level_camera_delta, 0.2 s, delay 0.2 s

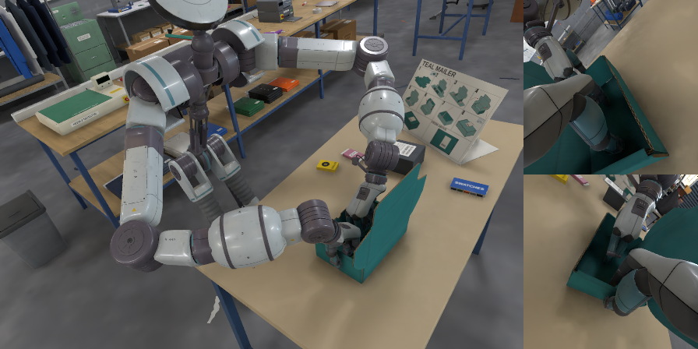R 102 830 637, -3 99 -12, 80 10 59, 9, tips 22 39 152, 24 77 153, 8 59 83. L 190 850 757, 11 99 -13, 71 1 70, 57, tips 21 -4 153, 22 -107 155, 9 -55 93. Base. Camera 1673, -10 60 80, 99 17 0

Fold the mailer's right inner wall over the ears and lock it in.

R498482494513499487491t502518495i502484495m500498498 L498518499500500501473t504477500i500505501m500500499 B500500499
